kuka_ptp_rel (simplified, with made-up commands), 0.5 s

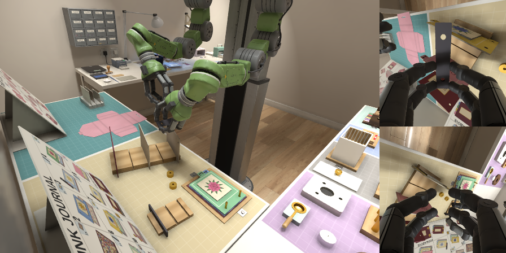R joints -14 -17 70 57 77 -123 -45, 475 43 208, -1 57 -82, -35 77 54, 18, tips 18 -17 146, 18 17 147, -18 17 146, -18 -17 146. L joints 13 -7 67 40 83 -124 -54, 541 138 170, 9 -63 -77, 6 78 -62, 17, tips 18 16 147, 18 -17 147, -18 -16 147, -18 17 146. Torso joints 790. Base. Camera 916 655 518, -60 -63 -49, -74 67 5

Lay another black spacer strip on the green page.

R: PTP_REL {A1 -14.48, A2 13.27, A3 -7.61, A4 -5.56, A5 -14.50, A6 -13.16, A7 -18.17}
L: PTP_REL {A1 7.55, A2 8.08, A3 -7.12, A4 -1.56, A5 -15.11, A6 -3.63, A7 -7.44}
L: GRIP(2.2)
